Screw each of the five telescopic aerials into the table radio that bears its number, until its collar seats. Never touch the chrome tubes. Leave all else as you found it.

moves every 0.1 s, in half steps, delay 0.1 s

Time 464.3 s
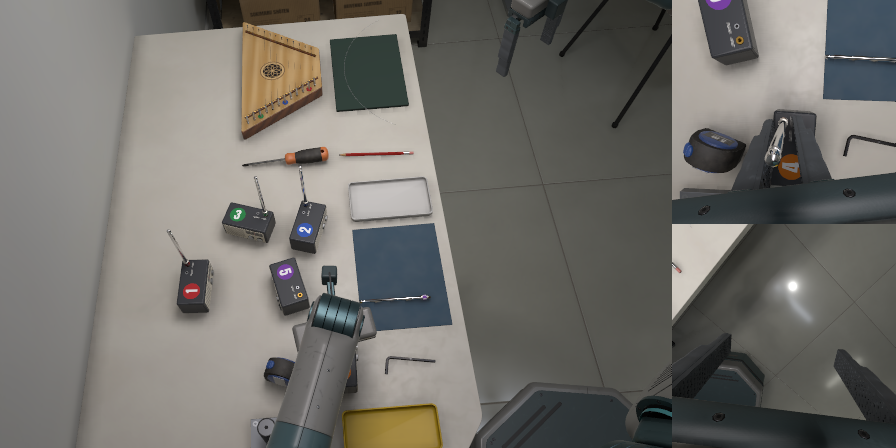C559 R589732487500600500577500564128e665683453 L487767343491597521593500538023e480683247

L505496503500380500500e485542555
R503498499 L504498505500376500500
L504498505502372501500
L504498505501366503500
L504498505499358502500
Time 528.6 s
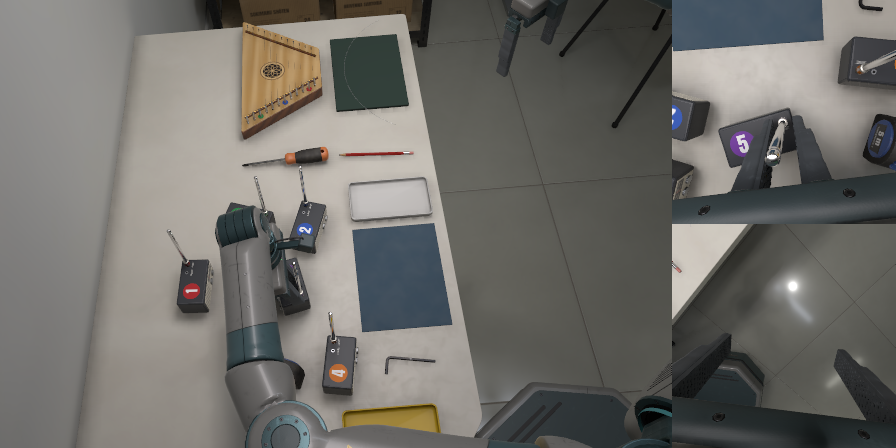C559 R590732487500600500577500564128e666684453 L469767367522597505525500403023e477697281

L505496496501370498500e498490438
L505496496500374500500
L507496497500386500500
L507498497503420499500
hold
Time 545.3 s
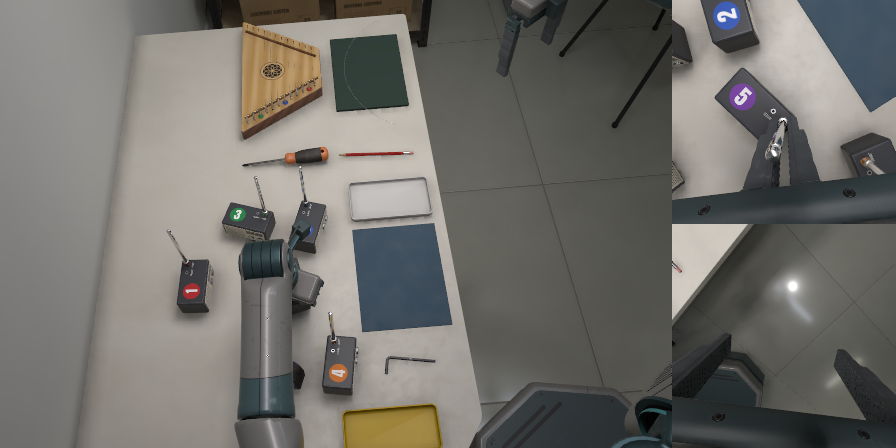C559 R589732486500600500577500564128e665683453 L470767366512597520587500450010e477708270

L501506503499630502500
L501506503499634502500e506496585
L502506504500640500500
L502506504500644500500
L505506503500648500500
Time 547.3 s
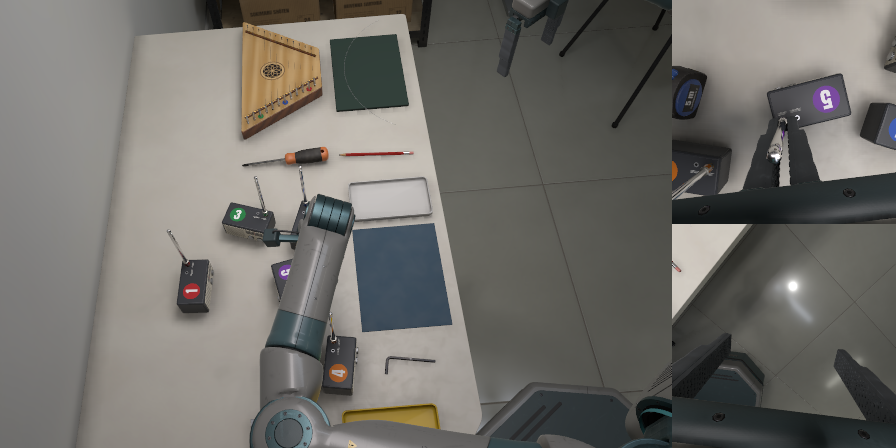C559 R590732487500600500577500564128e665683453 L472767368477597501503499600010e477699280

L498506492500638500500
L497506493500632500500
L496506495500626500500
L496506495499618502500
L498506496499584502500
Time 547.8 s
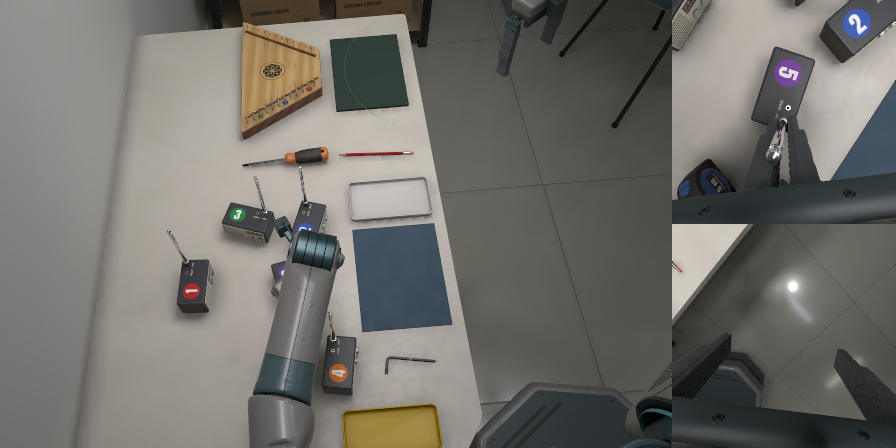C559 R590732486500600500577500564128e665684453 L471767366486597519578499562010e476699269

hold
hold
L501506498500506500500
hold
hold
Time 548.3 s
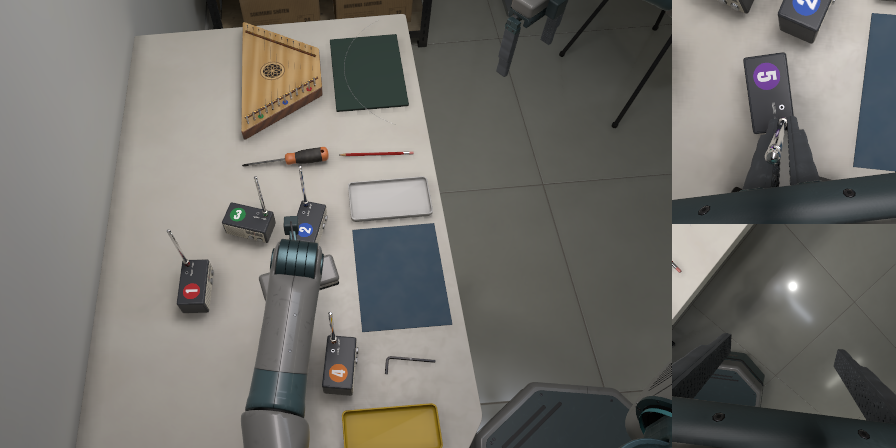C559 R590732487500600500577500564128e665684453 L471767366493597522595500530010e476699266

hold
L501506498500500500513
hold
hold
hold
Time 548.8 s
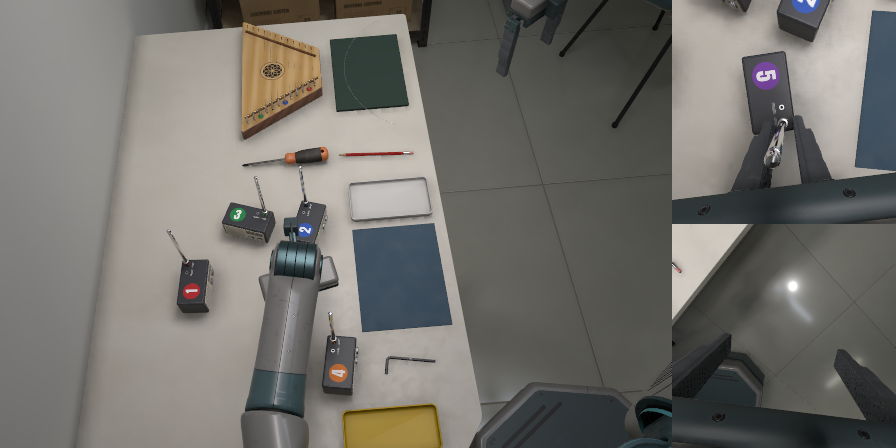C559 R589732487500600500577500564128e665684453 L471769366493597522596500529023e476700266

L503494499500478500500e499494512
L504492501500442500500
L506490502500410500500
L506492502500388500500
L505494503500378500500
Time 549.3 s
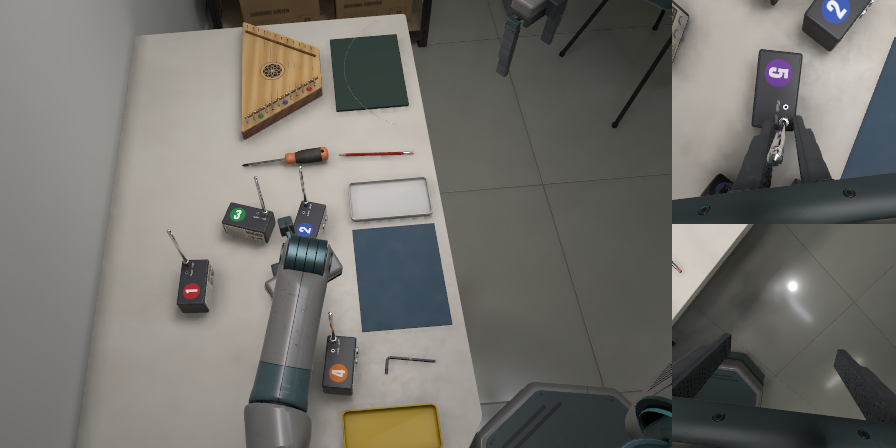C559 R589732486500600500577500564128e665684453 L471768366487597519581500559023e476699268

L503496502499368502500
L504498505499360502500
L504498505499354502500
L501498506499350502500
L499496504499346502500e514506584
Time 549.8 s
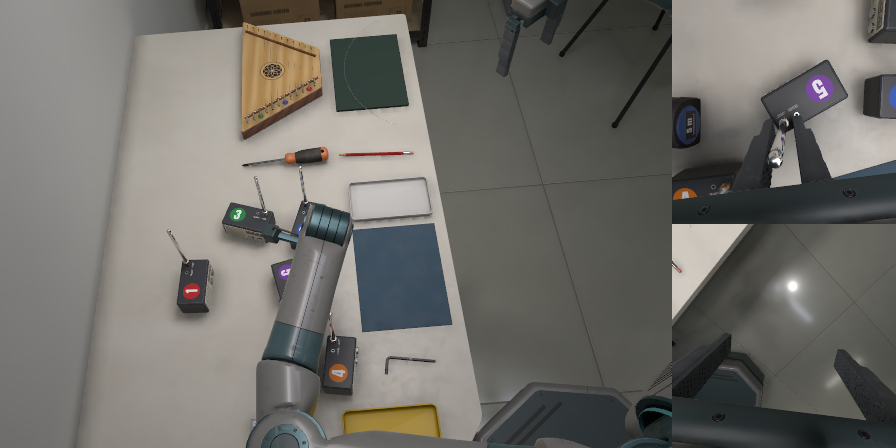C559 R589732487500600500577500564128e665684453 L472767368478597497488500599023e477700284

L499496504499344502500
L498498503499344502500
L499498502499344502500
L497498501499344502500e513514545
L497498498499344502500
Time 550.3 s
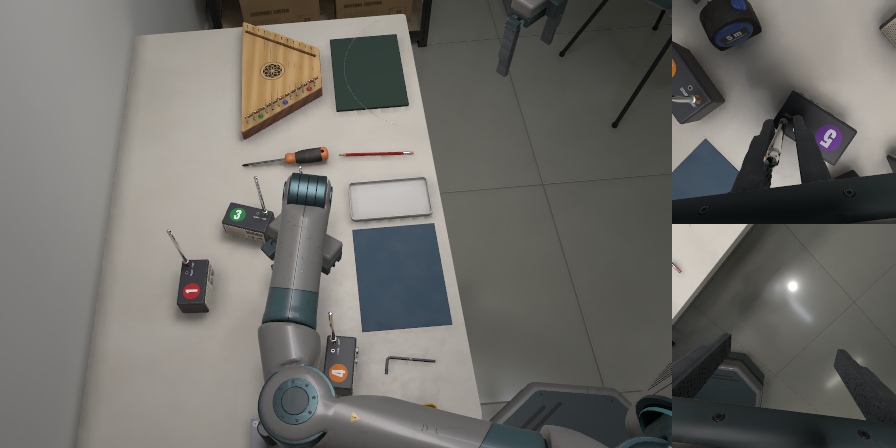C559 R590732487500600500577500564128e665684453 L471767368493597478406500534023e480702298

L497498498499344502500
L495498497499344502500e502510501
L496498495500344500500
L494498494500344500500
L497498493500344500500
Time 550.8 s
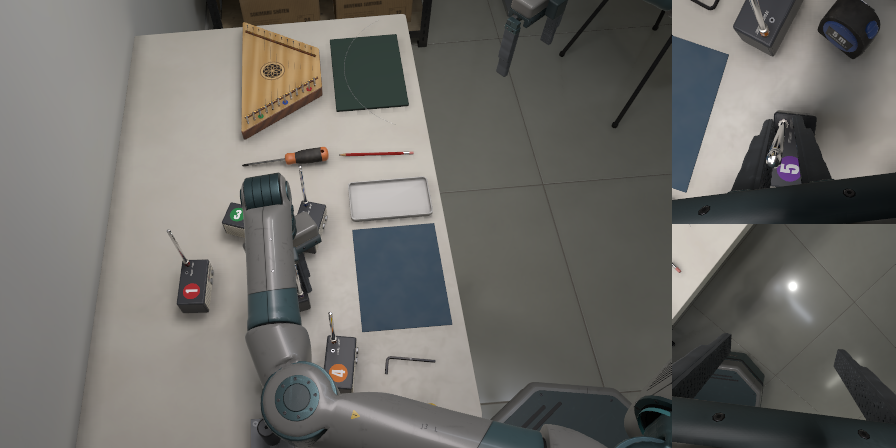C559 R590732487500600500577500564128e665684453 L470767368516597483428500431023e480704296

L500498493500346500500e488514439
L500498493500350500500
L500498493500356500500
L503498492501360498500
L503496495501364498500
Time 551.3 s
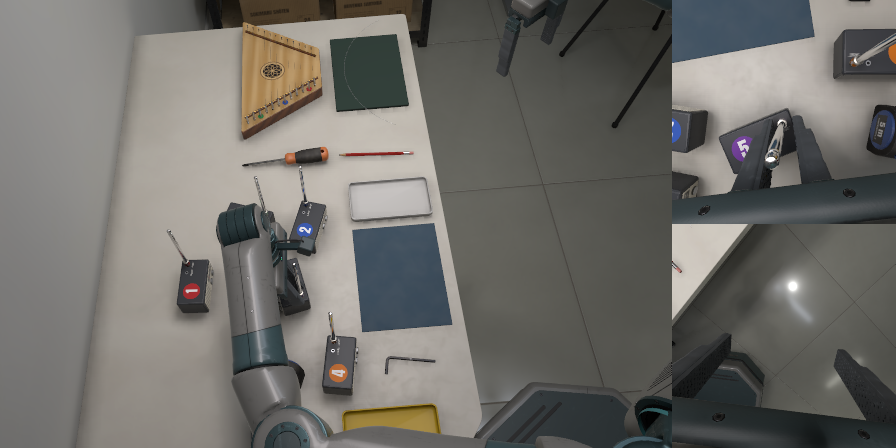C559 R589732486500600500577500564128e665684453 L469767367522597505524500403023e477707281

L504498493501368498500
L505496496501370498500
L505498496500372500500
L507498497501382498500
L507498497501418498500
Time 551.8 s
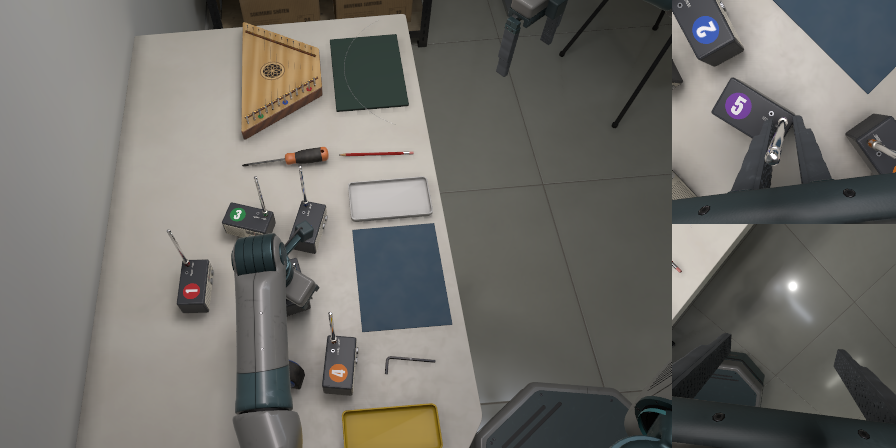C559 R589732486500600500577500564128e665684453 L470767366509597520592500460023e477709268

L506496499503456499500
hold
L501498498500496500477
hold
L501498498500500500500
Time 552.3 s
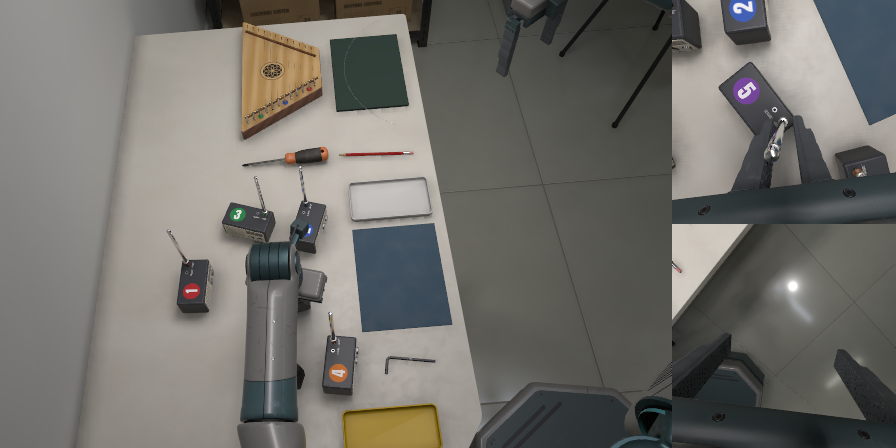C559 R589732487500600500577500564128e665684453 L470767366505597523598500478010e477709266

L503498499
L503498499500508500500
L500502500500542500500
L499506502500580500500
L499508502500608500500e501504546
L499508502500620500500e501498560
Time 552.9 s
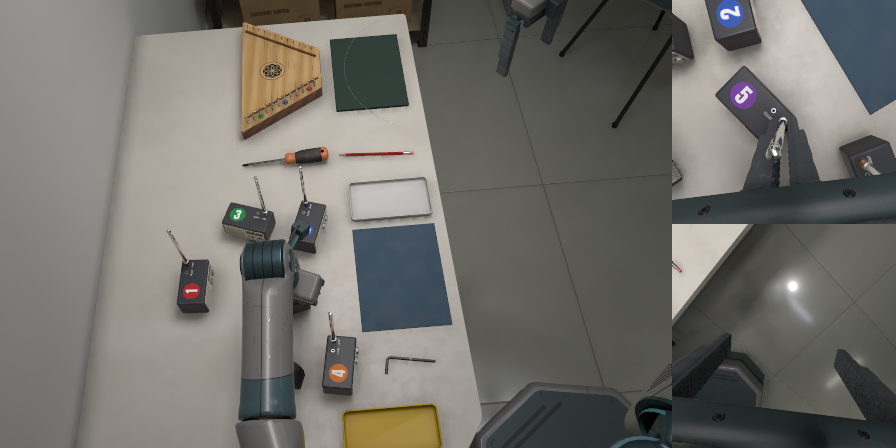C559 R589732486500600500577500564128e665684453 L470767366511597520588500453009e477709270

L501508503499628502500
L501508503500632500500
L502508504500638500500
L504508505500642500500
L505508503502646501500e513494588
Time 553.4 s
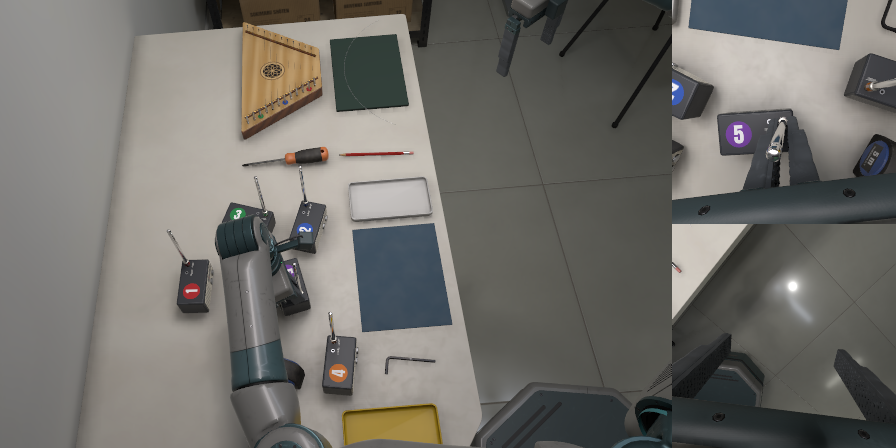C559 R590732487500600500577500564128e665684453 L469767367523597504517500401009e478708285

L505508503502648501500e514488584
L506508502500648500500
L507508500500648500500
L507508500500648500500
L508508498500648500500e507492529
